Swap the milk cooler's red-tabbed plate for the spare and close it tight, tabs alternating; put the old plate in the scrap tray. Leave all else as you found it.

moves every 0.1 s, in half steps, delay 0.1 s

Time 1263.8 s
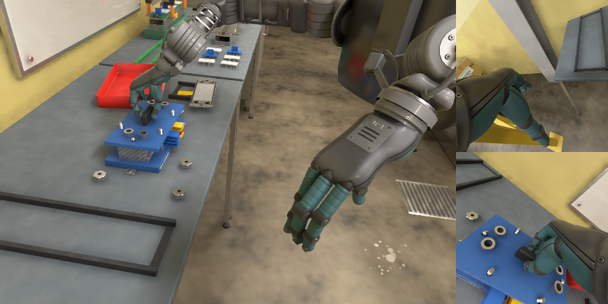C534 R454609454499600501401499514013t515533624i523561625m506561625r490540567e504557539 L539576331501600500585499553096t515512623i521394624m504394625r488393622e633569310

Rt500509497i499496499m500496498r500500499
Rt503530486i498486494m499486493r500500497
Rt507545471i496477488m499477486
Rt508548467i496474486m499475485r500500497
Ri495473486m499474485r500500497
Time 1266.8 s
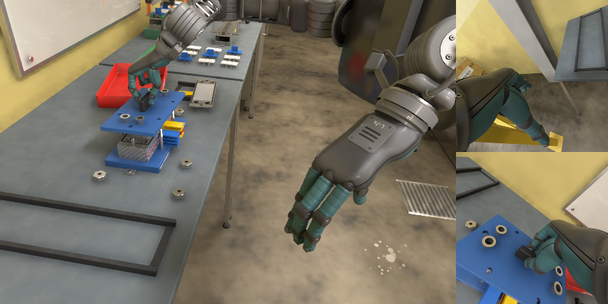C534 R454599454499600501401499515007t516537623i523559625m506559625r490543555e504555539 L539576331501600500585499553096t515512623i521394624m504394625r488393622e633569310

R443486511500498502500
R427490513
R419492514500498502500
R417494514498498502500
R417496514498498504500e490498483
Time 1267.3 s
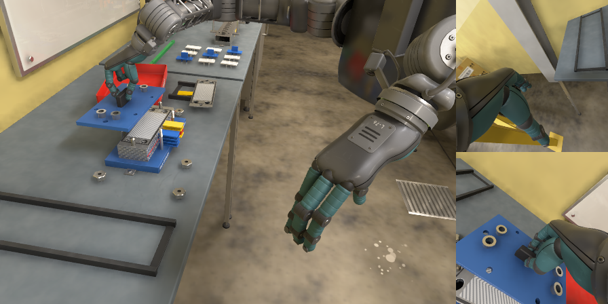C534 R437598457499600501401498514007t516537623i523559625m506558625r490543555e502555537 L539576331501600500585499553096t515512623i521394624m504394625r488393622e633569310

R419498514e490496483
R423508513500498504500e487502477
R427524515e489508479
R439540511e489512477
R453554508498498502500e492516481
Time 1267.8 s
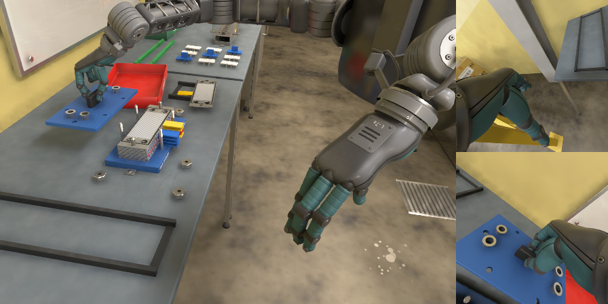C534 R417602461497600501401497513007t517537623i523559625m506558625r490543555e499556531 L539576331501600500585499553096t515512623i521394624m504394625r488393622e633569310

R470564506t506546468e497520488
R482564504500498504500e499522492
R492554501e499516494
R496542500e500512496
R498526500e500506498
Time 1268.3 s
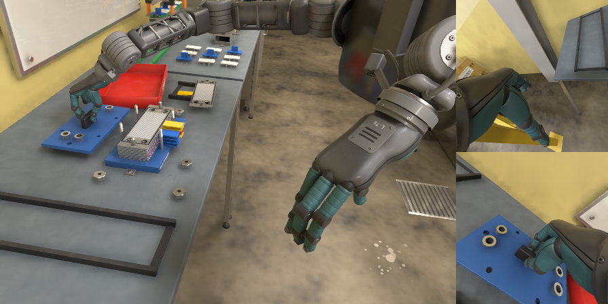C534 R411619462496600501401496511007t517537623i523559625m506558625r490543555e498561528 L539576331501600500585499553096t515512623i521394624m504394625r488393622e634569310

R498516500
R498502498
hold
R498492500
hold
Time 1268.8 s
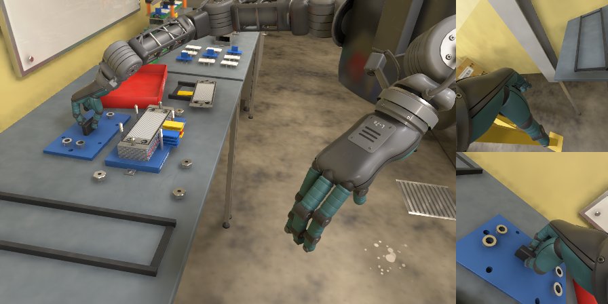C534 R411624462495600501401495511007t517537623i523559625m506558625r490543555e498562527 L539576331501600500585499552096t515512623i521394624m504394625r488393622e634569310

hold
hold
R496492500t505546468
R494490501
hold
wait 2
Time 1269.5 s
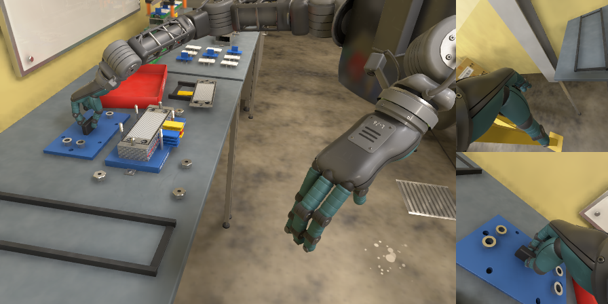C534 R411623462495600501401495511007t516537623i523559625m506558625r490543555e498562527 L539576331501600500585499553096t515512623i521394624m504394625r488393622e634569310

R498498498t503537480i497479490m498480488
Rt500514495i499492497m499493496
Rt500499500i499501500m499501500
Rt499498499i498504500m499503500
R498496502t500496499i499506500m500505500
